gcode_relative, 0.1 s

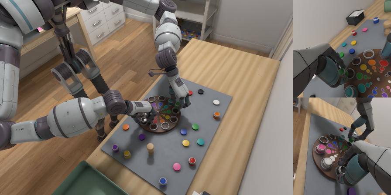R 565 -96 55, 1 0 -100, 57 82 0, 31, tips 20 29 153, 30 80 155, 6 80 155. L 679 65 81, 0 -1 -100, -95 30 0, 23, tips 21 -35 153, 30 -79 155, 6 -78 154. Base. Camera 930 -486 846, -42 50 -76, 82 56 -8

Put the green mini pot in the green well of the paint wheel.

T1 G91 G1 X0.1 Y-1.5 Z6.7 A0.0 B0.0 C-0.3 S47.9
T1 M100 (thumb) 0.4 -1.4 0.0
T1 M100 (index) 0.0 1.8 0.0
T1 M100 (middle) 0.0 1.6 0.0
T2 G91 G1 X-0.6 Y-3.0 Z-1.5 A0.1 B0.0 C0.6 S8.4
